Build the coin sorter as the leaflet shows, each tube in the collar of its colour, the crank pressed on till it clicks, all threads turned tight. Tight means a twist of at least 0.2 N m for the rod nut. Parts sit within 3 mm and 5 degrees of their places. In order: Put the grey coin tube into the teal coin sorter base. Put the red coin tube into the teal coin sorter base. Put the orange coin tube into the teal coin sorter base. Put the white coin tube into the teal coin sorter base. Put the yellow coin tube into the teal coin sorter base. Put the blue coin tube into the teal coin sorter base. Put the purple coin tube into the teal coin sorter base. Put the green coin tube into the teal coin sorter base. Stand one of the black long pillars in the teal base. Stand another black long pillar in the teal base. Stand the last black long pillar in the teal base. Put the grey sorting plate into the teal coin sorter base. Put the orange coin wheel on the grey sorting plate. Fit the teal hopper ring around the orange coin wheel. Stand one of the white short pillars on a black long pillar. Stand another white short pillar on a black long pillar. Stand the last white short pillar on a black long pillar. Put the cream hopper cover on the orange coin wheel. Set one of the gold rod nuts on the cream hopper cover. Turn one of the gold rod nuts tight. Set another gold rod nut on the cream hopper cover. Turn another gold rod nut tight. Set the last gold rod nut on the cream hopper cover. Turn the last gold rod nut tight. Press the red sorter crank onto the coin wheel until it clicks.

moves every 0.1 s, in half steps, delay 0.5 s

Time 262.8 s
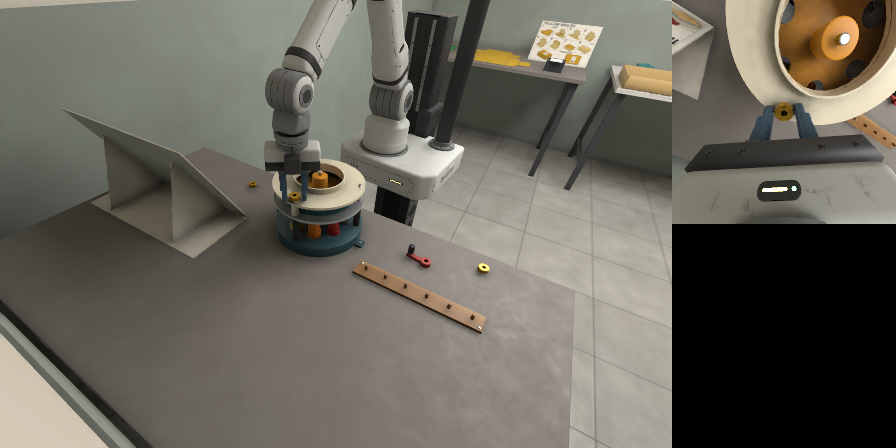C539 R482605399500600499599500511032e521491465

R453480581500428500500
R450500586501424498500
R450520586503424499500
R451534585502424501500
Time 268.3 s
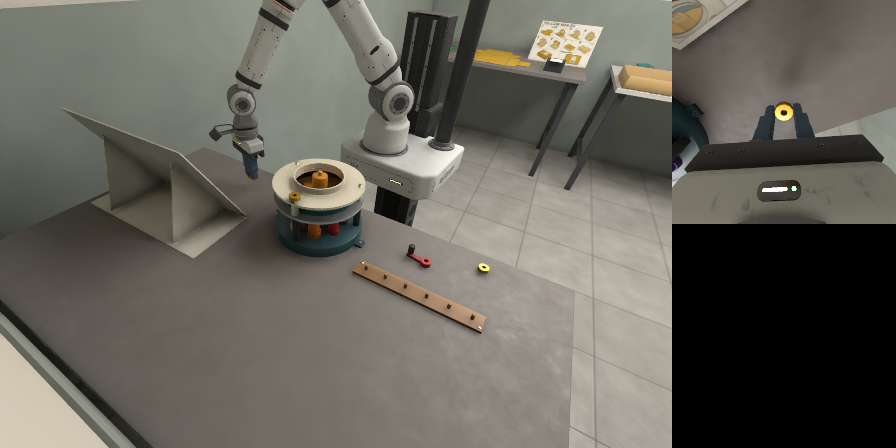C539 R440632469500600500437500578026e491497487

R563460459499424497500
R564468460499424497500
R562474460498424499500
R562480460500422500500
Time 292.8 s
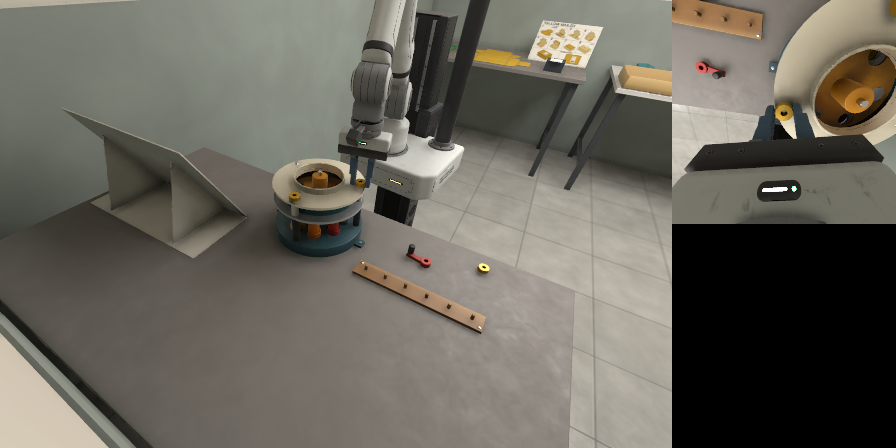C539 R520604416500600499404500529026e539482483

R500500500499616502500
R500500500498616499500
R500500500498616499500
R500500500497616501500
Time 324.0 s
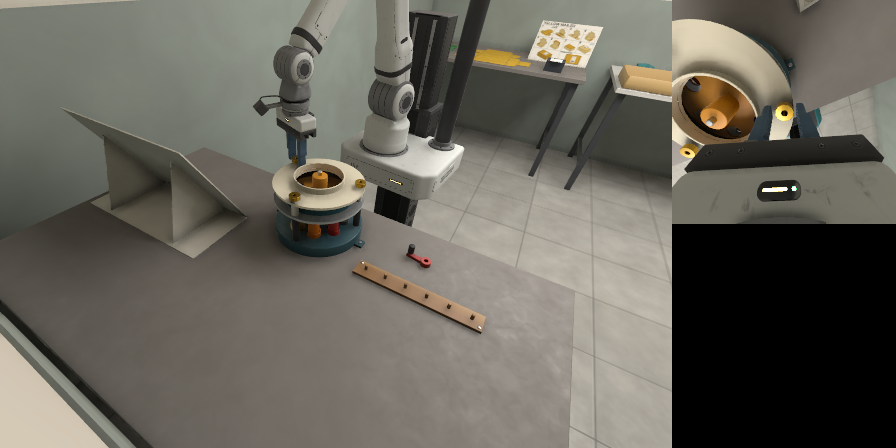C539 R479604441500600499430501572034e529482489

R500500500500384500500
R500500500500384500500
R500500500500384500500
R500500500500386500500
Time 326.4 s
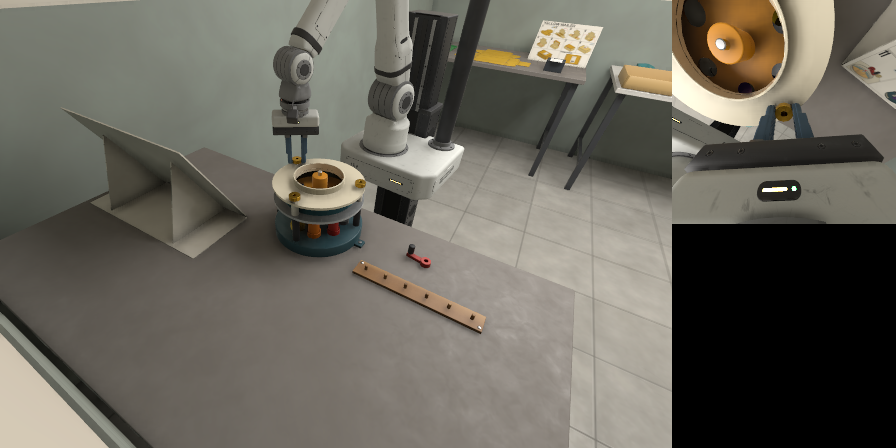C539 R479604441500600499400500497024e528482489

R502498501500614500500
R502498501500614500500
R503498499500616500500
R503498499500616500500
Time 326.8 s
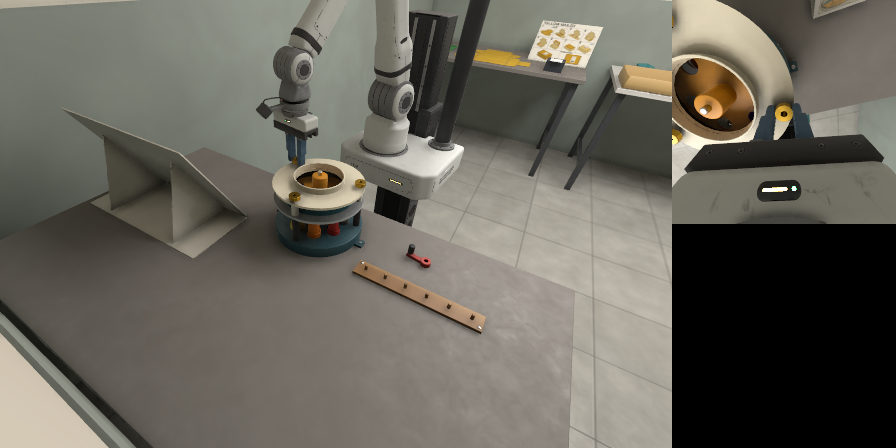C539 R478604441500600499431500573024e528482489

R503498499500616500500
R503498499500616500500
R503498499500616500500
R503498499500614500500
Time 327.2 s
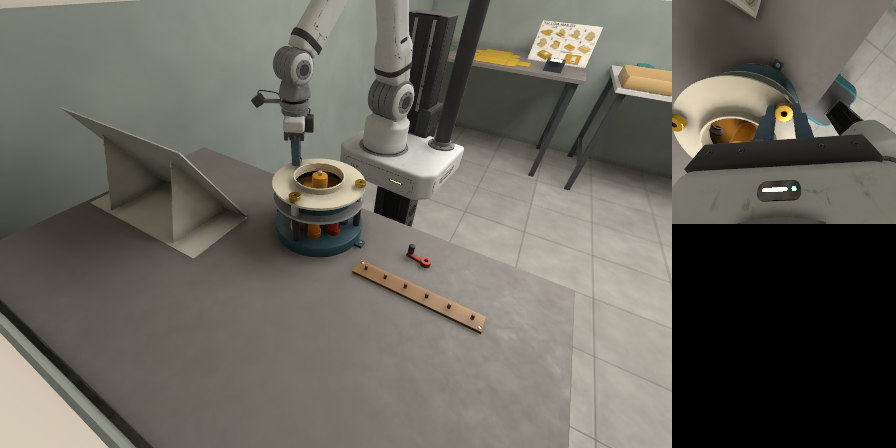C539 R478604441500600499507501600024e528482489

R501498498500614500500
R501498498500616500500
R501498498500616500500
R501498498500608500500
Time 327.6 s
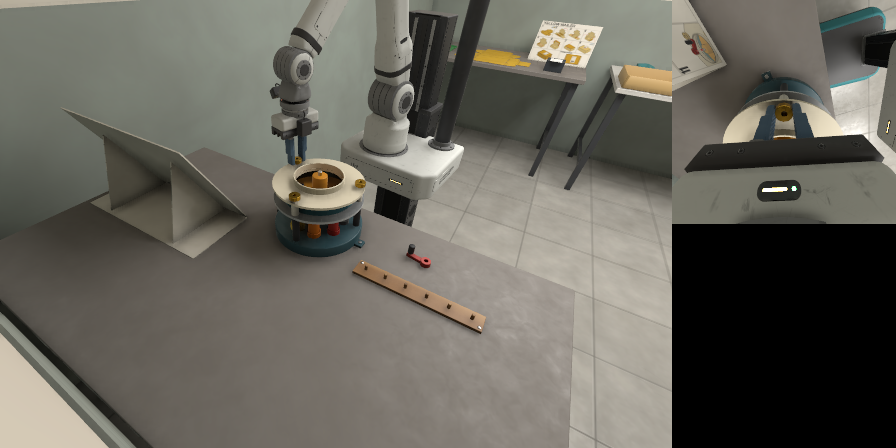C539 R479604441500600500579501561024e528482489

R501498498500570500500
hold
R501498498500504500500
hold
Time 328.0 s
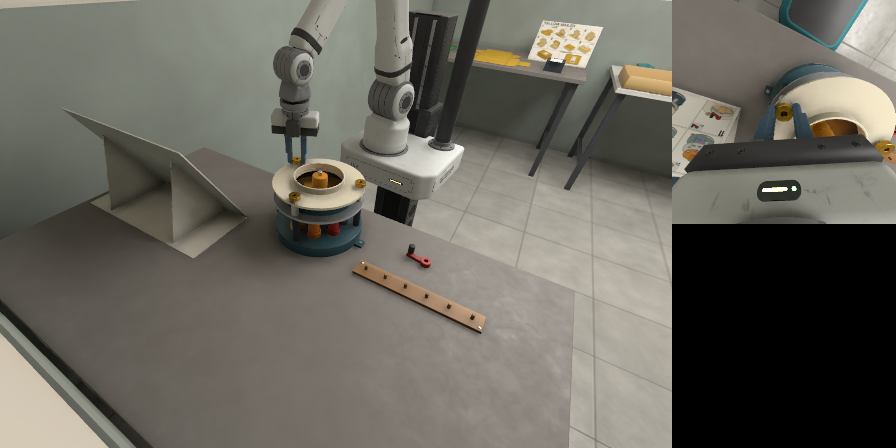C539 R479604441500600500598500482024e528482489

R501498498500492500510
R501498498500452500500
R500498500500410500500
R499500502500388500500
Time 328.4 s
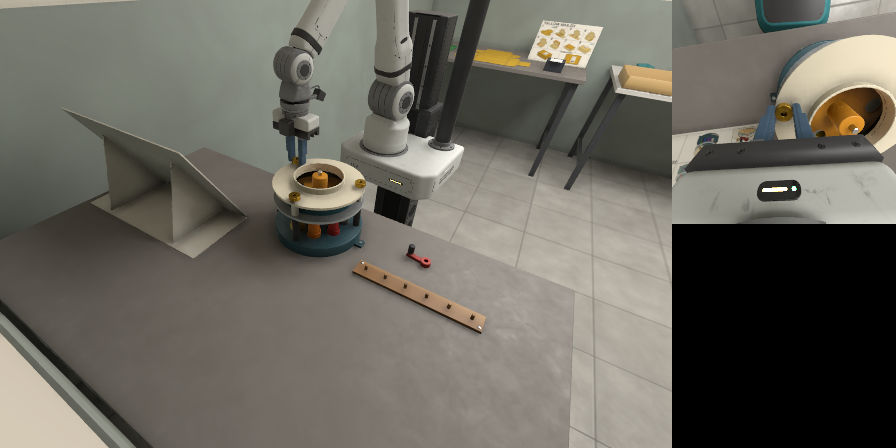C539 R479604441500600500583500444024e528482489

R500500500500386500500
R500500500500386500500
R500500500500384500500
R499500502500384500500
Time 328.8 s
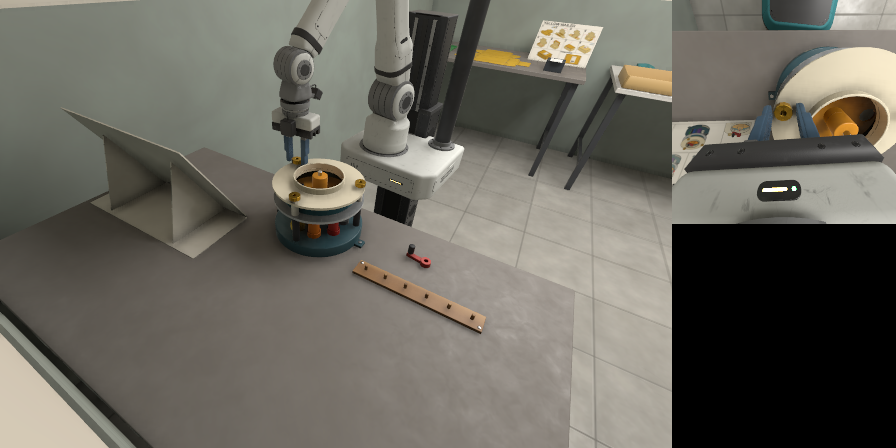C539 R479604441500600500590500455034e528482489

R500500500501384498500
R500500500501386498500
R500500500500386500500
R500500500500384500500
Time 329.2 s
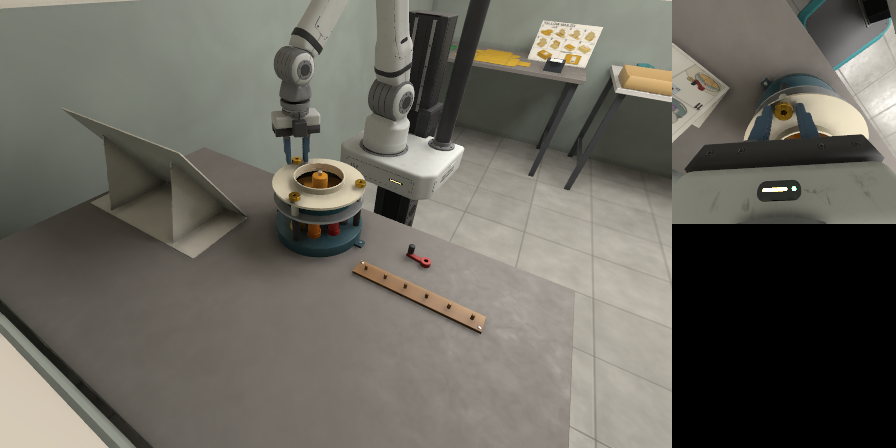C539 R479604441499600499590501544034e529482489

R500498500500384500500
R500500500500384500500
R500500500500386500500
R500500500500386500500
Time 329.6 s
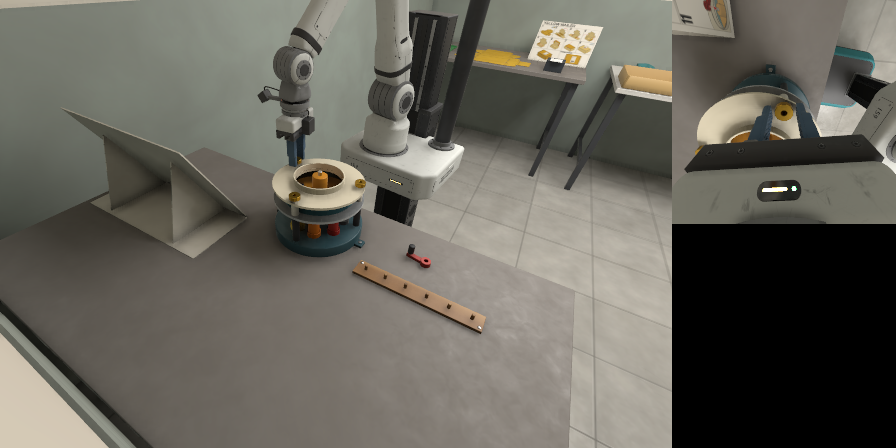C539 R479604441500600500537500593034e528482489

R500500500500384500500
R500500500500384500500
R500498500500384500500
R500498500500386500500
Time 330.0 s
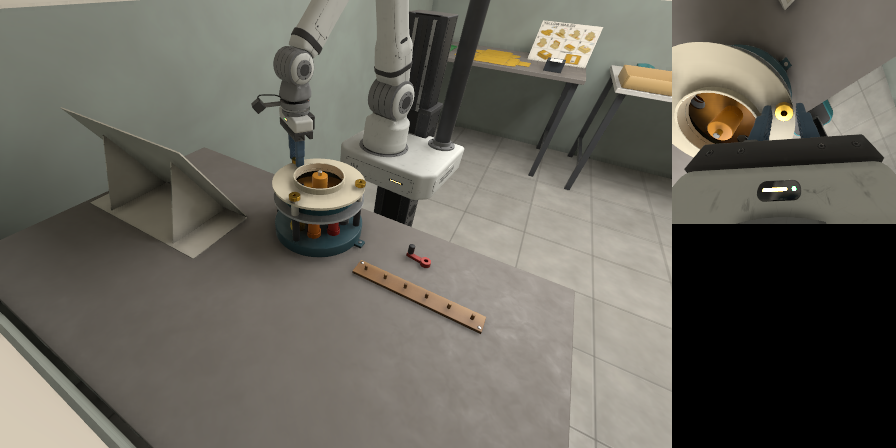C539 R479604441500600499456500590034e528482489

R500500500500386500500
R500500500500384500500
R500500500500384500500
R500500500500384500500
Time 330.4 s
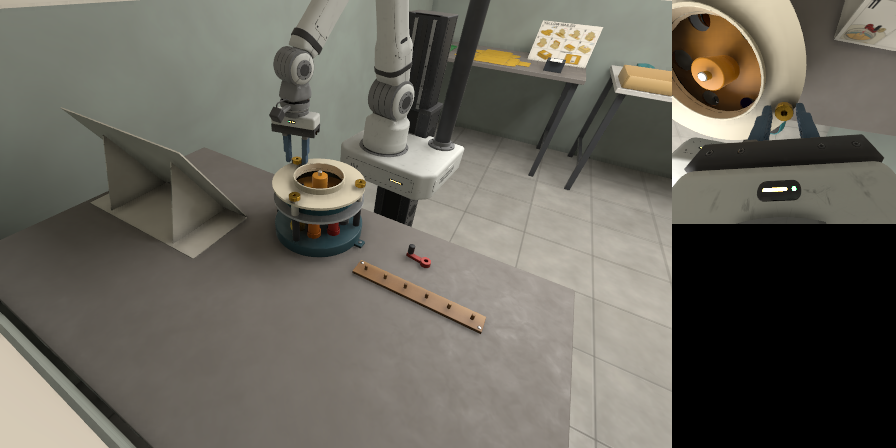C539 R479604441500600499402500517034e528482489

R500500500500386500500
R500500500500386500500
R500500500500384500500
R502500501500384500500
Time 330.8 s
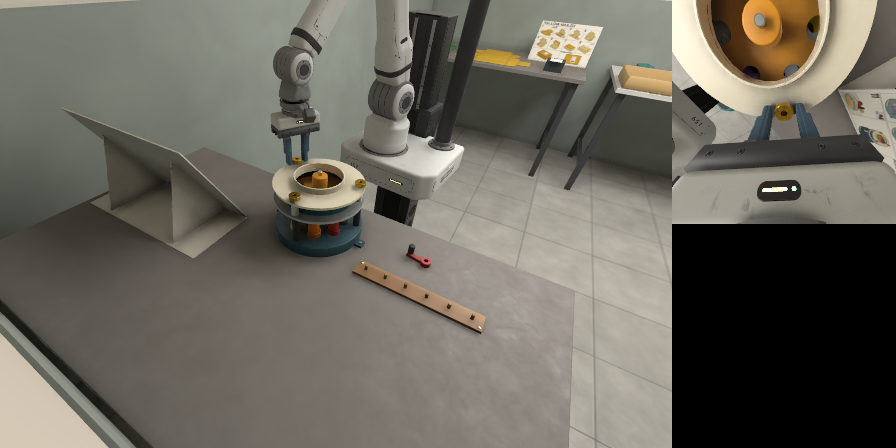C539 R479604441500600499421499439034e528482489

R500500500500400500466
R500498500500478500500
R500498500500562500500
R499500502499606502500
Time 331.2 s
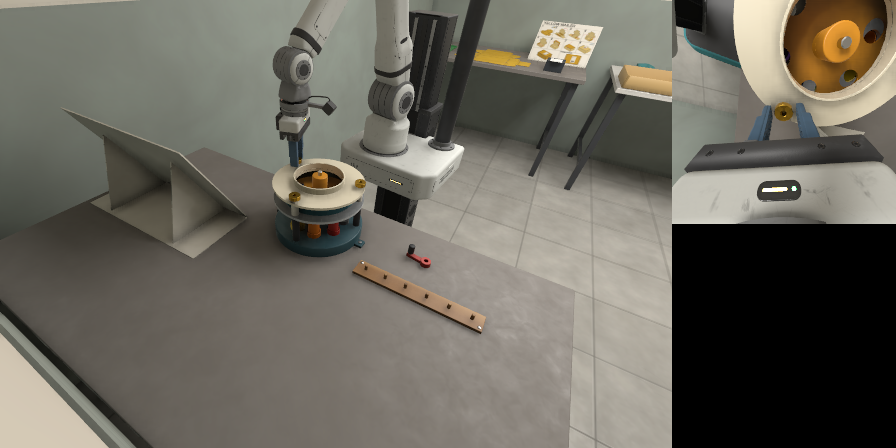C539 R479604441500600500492500400034e528482489

R500500500499616502500
R500500500500616500500
R500500500500616500500
R500500500500616500500
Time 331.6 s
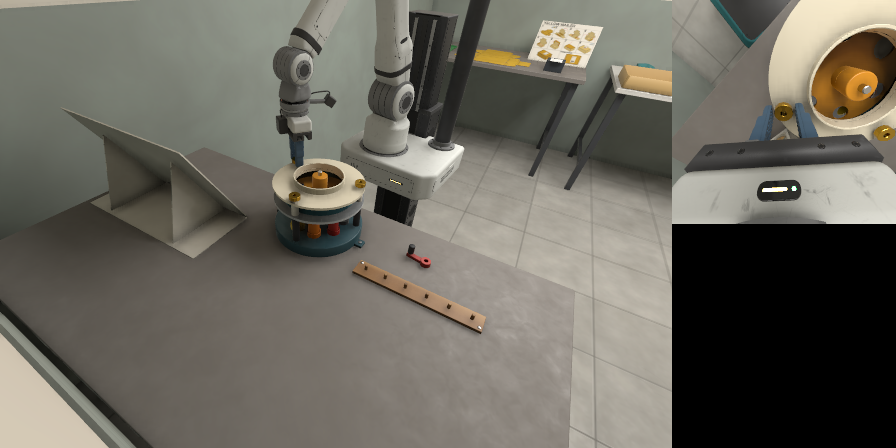C539 R479604441500600500532500405027e528482489

R500500500500616500500
R500500500500614500500
R500500500500614500500
R500500500500616500500
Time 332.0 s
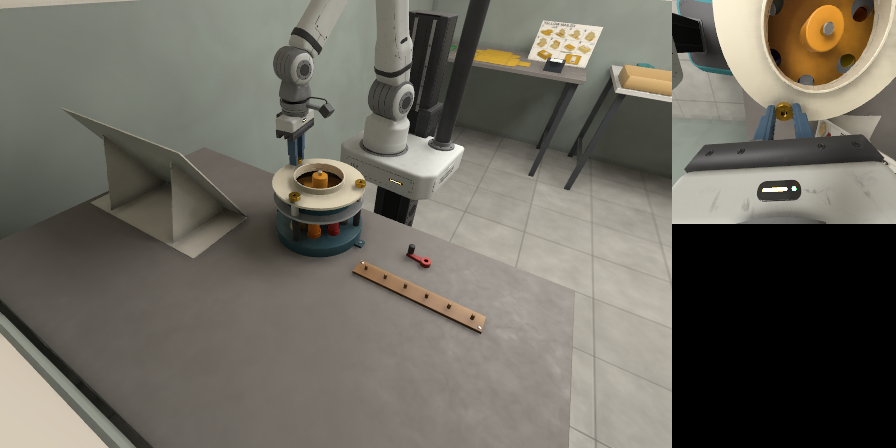C539 R479604441500600499452499412024e528482489

R500500500500616500500
R500500500500616500500
R500500500500616500500
R500500500500616500500
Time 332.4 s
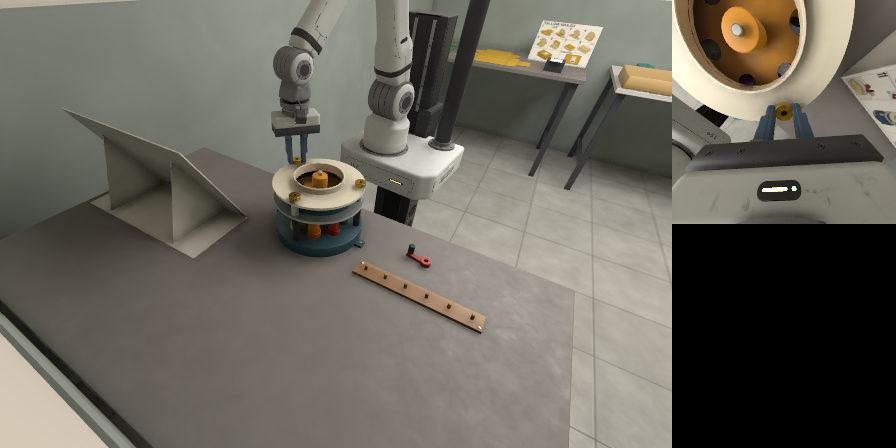C539 R479604441500600499403500477024e528482489

R500500500500616500500
R500500500500614500500
R500500500500614500500
R500500500500616500500
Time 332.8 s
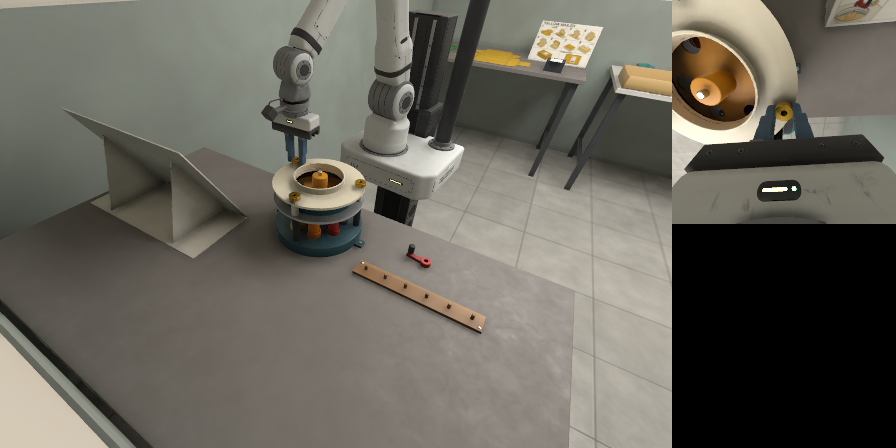C539 R479604441500600499418500557024e528482489

R500500500500616500500
R500500500500616500500
R500500500500616500500
R500500500500616500500
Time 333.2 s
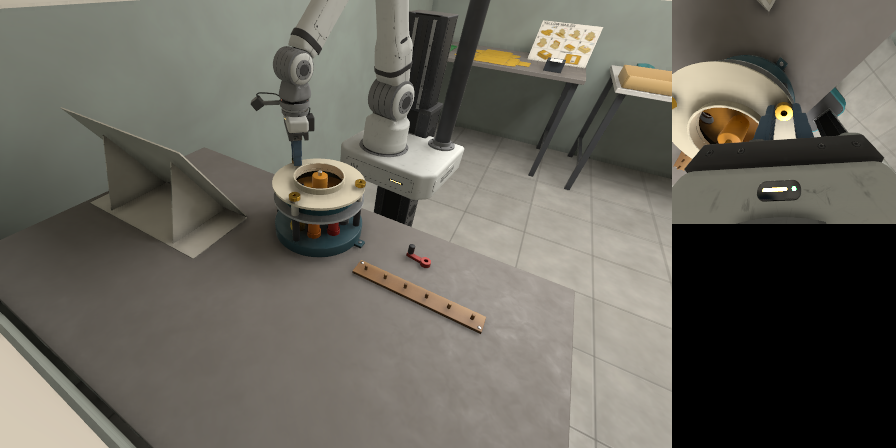C539 R479604441500600499487501599024e528482489

R500500500500614500500
R500500500500614500500
R500500500500616500500
R500500500500616500500
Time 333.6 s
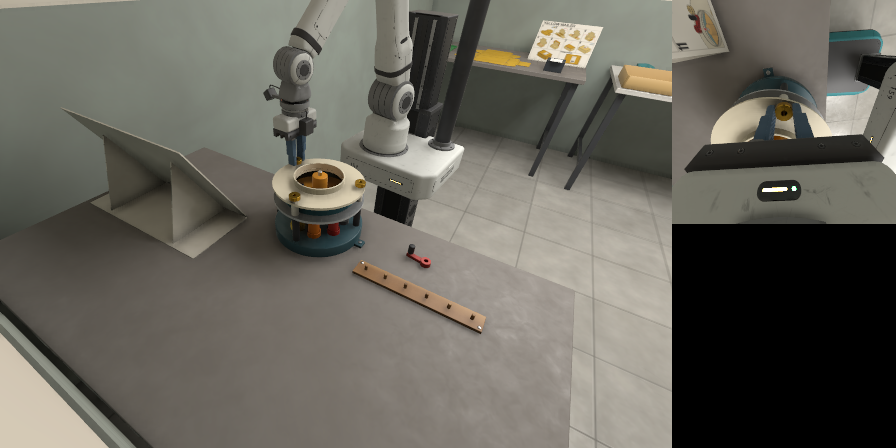C539 R479605441500600499565501576024e528482489

R500500500500608500500
R500500500500570500500
hold
hold
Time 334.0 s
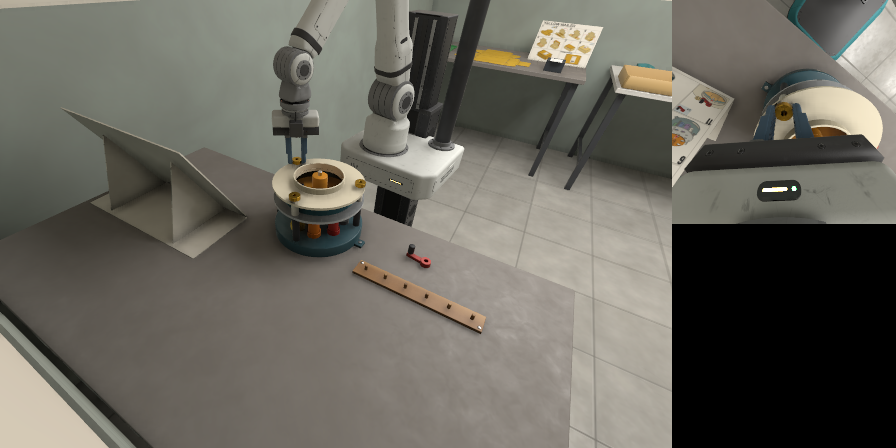C539 R479605441500600499600500503024e528482489

hold
R500500500500454500510
R500500500500408500500
R500500500500386500500
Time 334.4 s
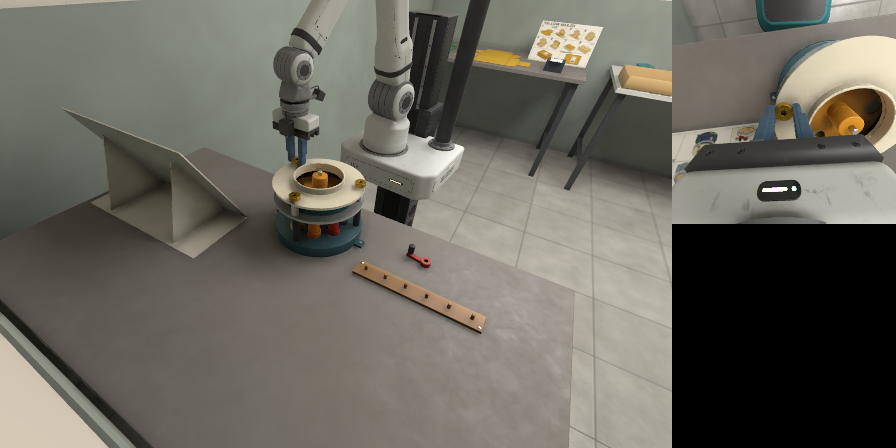C539 R479605441500600499583500444024e528482489

R500500500500384500500
R500500500500384500500
R500500500500384500500
R500500500500386500500
